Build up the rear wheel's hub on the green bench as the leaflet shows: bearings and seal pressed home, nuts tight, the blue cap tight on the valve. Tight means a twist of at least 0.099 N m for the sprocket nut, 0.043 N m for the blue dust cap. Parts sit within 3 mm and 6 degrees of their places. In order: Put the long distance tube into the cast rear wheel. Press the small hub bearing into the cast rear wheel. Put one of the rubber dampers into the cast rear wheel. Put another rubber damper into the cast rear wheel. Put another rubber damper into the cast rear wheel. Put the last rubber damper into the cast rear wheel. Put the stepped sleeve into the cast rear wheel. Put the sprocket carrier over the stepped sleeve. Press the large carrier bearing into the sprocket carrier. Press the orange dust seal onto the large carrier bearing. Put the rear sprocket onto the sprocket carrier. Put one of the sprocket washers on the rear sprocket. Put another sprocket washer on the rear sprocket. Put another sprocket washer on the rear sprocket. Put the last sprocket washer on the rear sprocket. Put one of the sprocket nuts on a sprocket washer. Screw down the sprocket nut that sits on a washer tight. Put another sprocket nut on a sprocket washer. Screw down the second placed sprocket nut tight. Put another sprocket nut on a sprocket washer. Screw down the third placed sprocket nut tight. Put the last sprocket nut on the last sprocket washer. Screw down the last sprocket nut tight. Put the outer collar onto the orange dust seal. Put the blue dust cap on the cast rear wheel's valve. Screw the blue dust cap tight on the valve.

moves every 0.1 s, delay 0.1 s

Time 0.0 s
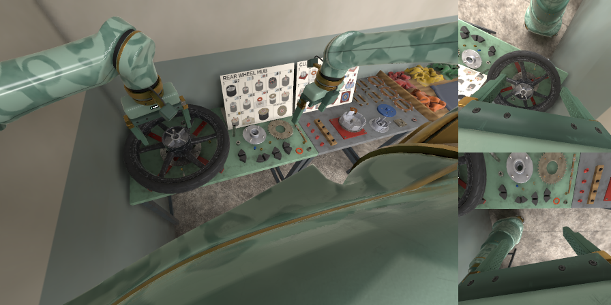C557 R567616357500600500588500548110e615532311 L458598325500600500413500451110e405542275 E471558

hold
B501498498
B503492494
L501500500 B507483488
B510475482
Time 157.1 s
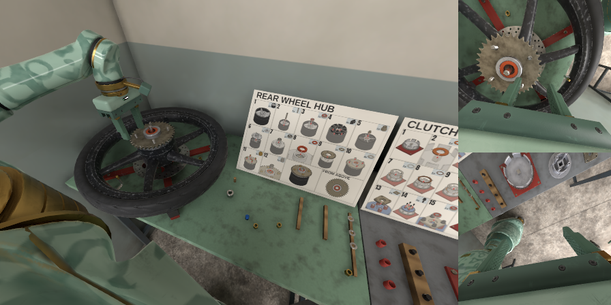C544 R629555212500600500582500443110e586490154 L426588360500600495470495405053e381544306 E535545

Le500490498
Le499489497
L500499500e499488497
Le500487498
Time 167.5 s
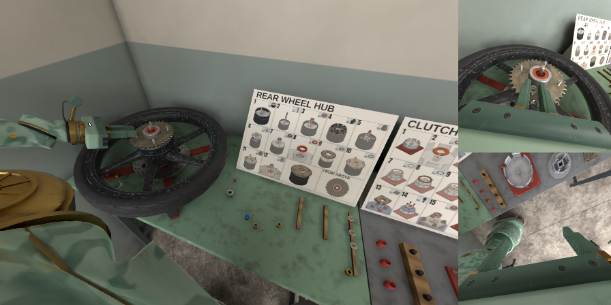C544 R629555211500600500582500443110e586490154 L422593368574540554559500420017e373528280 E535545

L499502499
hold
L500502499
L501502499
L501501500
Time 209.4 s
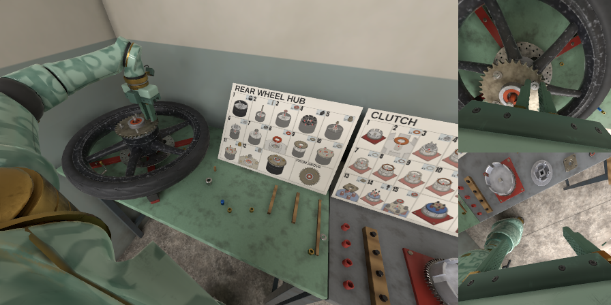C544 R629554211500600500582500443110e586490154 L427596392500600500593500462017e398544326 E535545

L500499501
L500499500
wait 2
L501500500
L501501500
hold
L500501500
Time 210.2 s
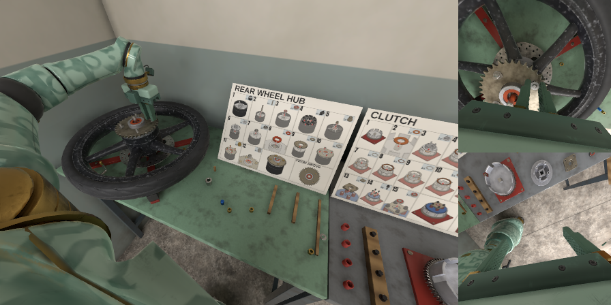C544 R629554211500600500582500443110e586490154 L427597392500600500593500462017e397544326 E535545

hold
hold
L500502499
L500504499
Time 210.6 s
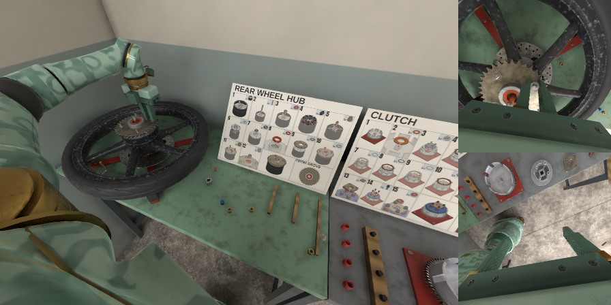C544 R629554211500600500582500443110e586490154 L427597392500600500593500462017e397544325 E535545

L500503500
L500501500500500500510
L500500500500500500507
hold
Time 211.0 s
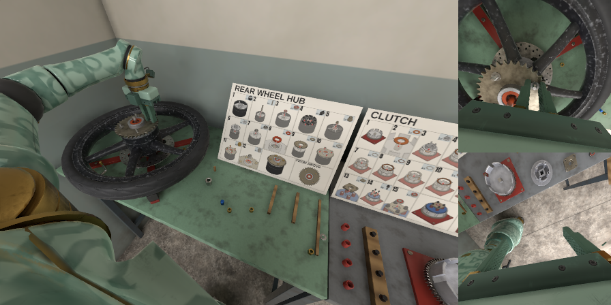C544 R629554211500600500582500443110e585490154 L427598392500600500593500462022e397545325 E535545

hold
L500498499
L500493499
L502487499500501500506
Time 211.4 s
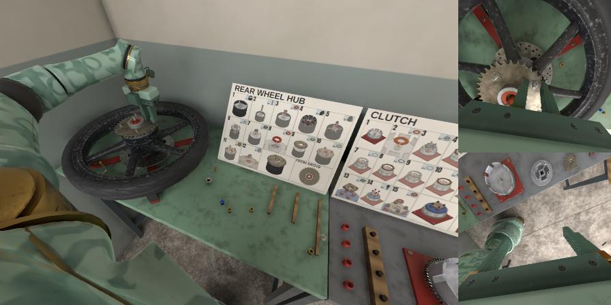C544 R629554211500600500582500443110e585490154 L427598392500600500593500462024e397545325 E535545

L510483494500503500500
L520482487500507500500
L533487478500512500500
L544494471500516500500
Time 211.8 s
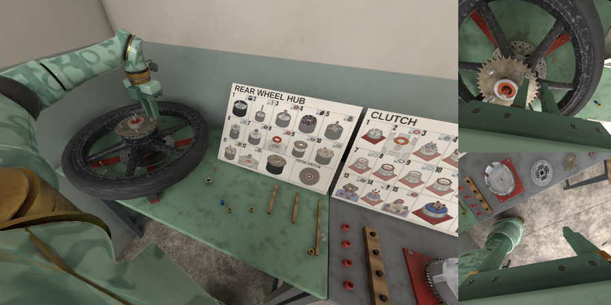C544 R629554211500600500582500443110e586490154 L433591388500600501589500455024e397543325 E535545

L549503468499516500500
L550509467499514499500
L552513466499515499500
L552515466499516500500e516501513
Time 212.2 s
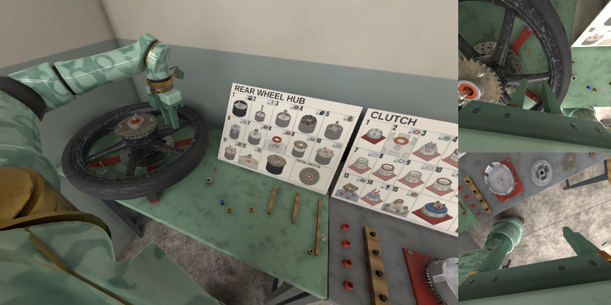C544 R629555211500600500582500443110e585490154 L454592373500600501576501435030e398544326 E535545

L551515467499516500500
L551515466499516499500
L551515466499515499500
L551515466499515499500
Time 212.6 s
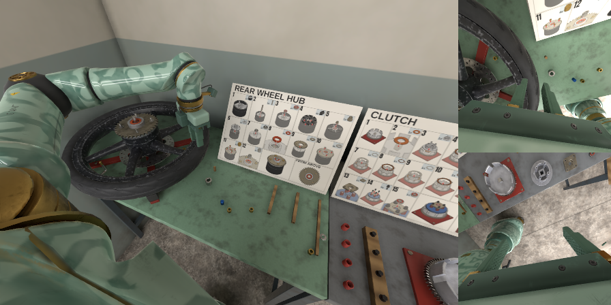C544 R629554211500600500582500443110e585490154 L476599359499600500559501419030e407545333 E535545

L551515466499516499500
L551515466500516499500
L551515466500516499500
L551516466499516499500
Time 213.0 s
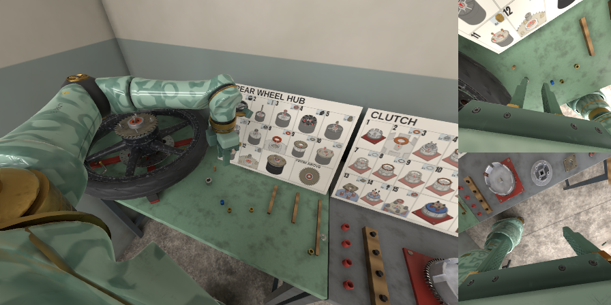C544 R629554211500600500582500443110e585490154 L499606344500600500538501407030e424549340 E535545

L550515467500516499500
L551515466500516500500
L551515466500516500500
L551515467500516499500
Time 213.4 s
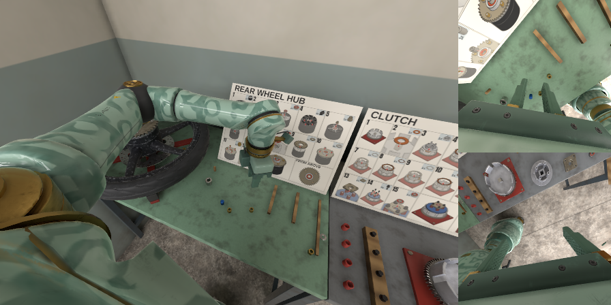C544 R629554211500600500582500443110e585490154 L521612329499600500514500401030e447554344 E535545

L551515467500516499500
L550515467500516499500
L550515467500516499500
L550515467500515499500
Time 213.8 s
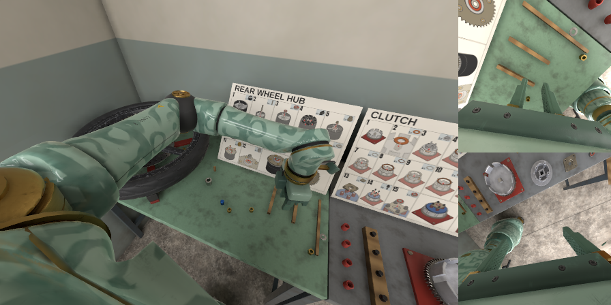C544 R629554211500600500582500443110e585490154 L543619315499600500490500401030e472558340 E535545

L548514469500514499500
L543513472500513499500
L535512477500511499500
L526512483500508499500
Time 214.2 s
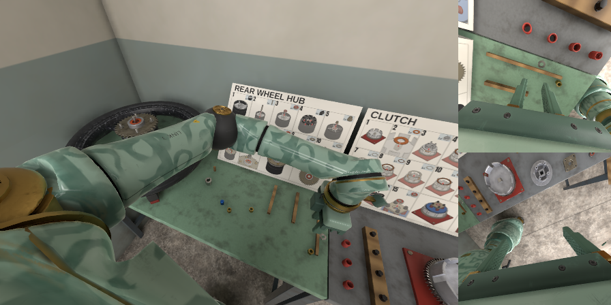C544 R629555211500600500582500443110e585490154 L562625301499600500469500405030e494560328 E535545

L516511490500506499500
L508509496
L503505499500501499500
hold
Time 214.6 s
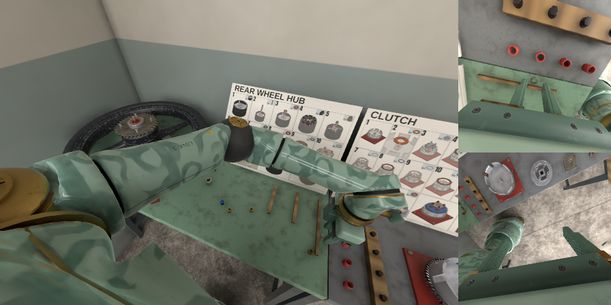C544 R629554211500600500582500443110e585490154 L569630297499600500462500407030e502563321 E535545

hold
hold
hold
L499506500
L498513500
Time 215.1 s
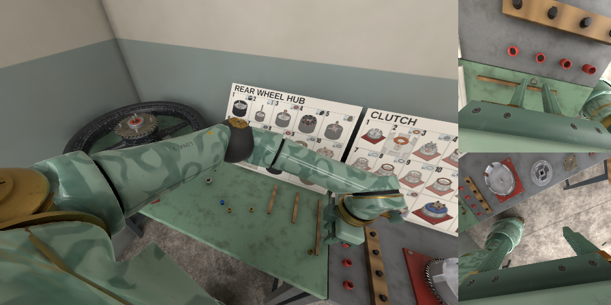C544 R629554211500600500582500443110e585490154 L569630297500600500462500407030e502563321 E535545

L499514500
L500511501
L499506500
hold
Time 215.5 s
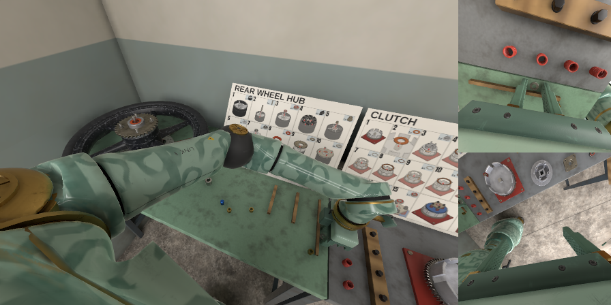C544 R629554211500600500582500443110e585490154 L569635298500600500462500407030e501566320 E535545

L499501500
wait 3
L499500500500500500480
hold
hold
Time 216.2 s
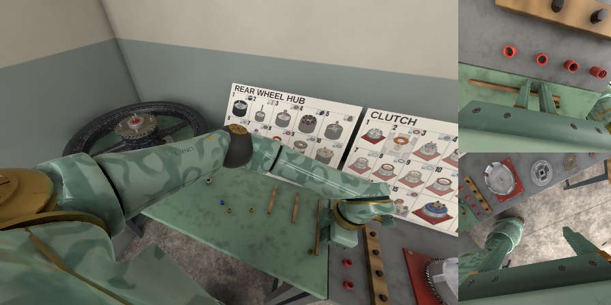C544 R629555211500600500582500443110e585490154 L569635298500600500462500407016e501566320 E535545

hold
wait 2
L500494500
L498487501
L491482504500500500492
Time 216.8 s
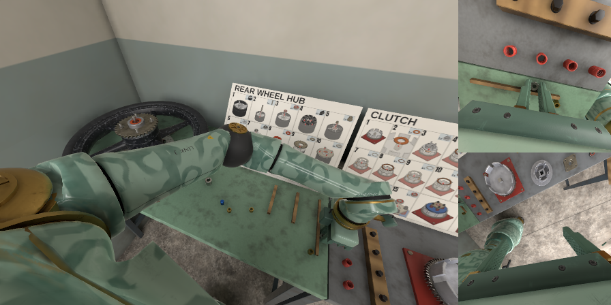C544 R629554211500600500582500443110e585490154 L569634298500600500462500407016e501566320 E535545

L481481509
L467482517500501500500e470492526
L455484523e459493530
L449484525499501501500
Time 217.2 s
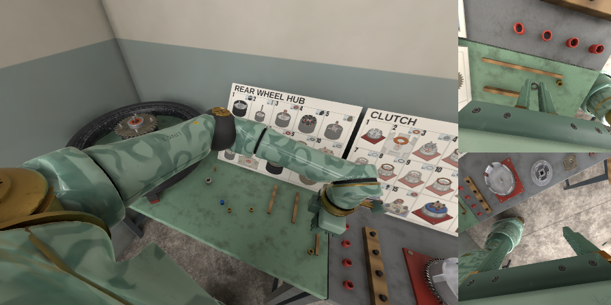C544 R629555211500600500582500443110e585490154 L558626303501600501461501408016e493561329 E535545

L446484526499502502500
L446484527
L447484526500501501500
L447483526500501501500
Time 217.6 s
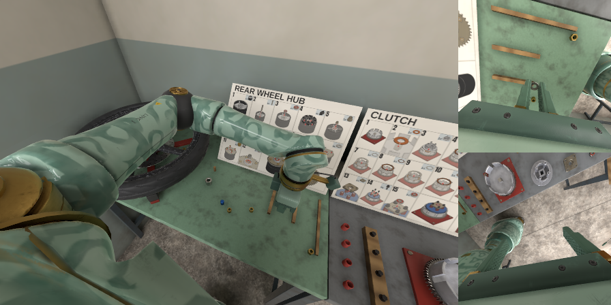C544 R629555211500600500582500443110e585490154 L535619315501600500459501409016e471556341 E535545

L446483527499502501500
L446484527
L447484527500501501500
L447484527500502501500
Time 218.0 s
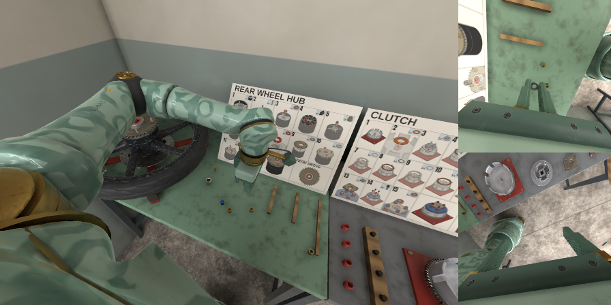C544 R629555211500600500582500443110e586490154 L512612327501600500458500409016e445549344 E535545

L446483527
L447483527500501501500
L447484527500501501500
L446484527500502501500
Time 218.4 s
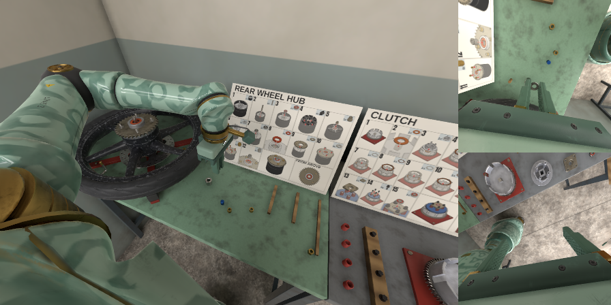C544 R629555211500600500582500443110e586490154 L489605339500600500456500410016e419544339 E535545

L446484527
L447484527500501501500
L446484527500501501500
L446483528500502501500
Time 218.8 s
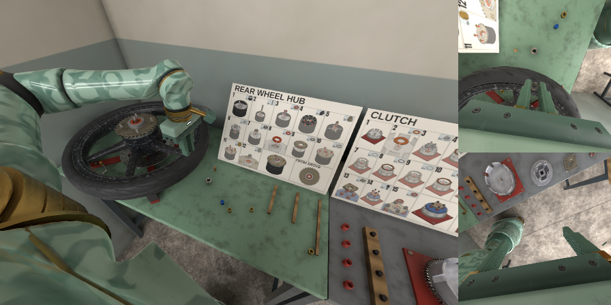C544 R629555211500600500582500443110e586490154 L466598351500600500454500411016e399542327 E535545

L446484528
L446485527500501501500
L446486527501501501500
L449490526501501501500
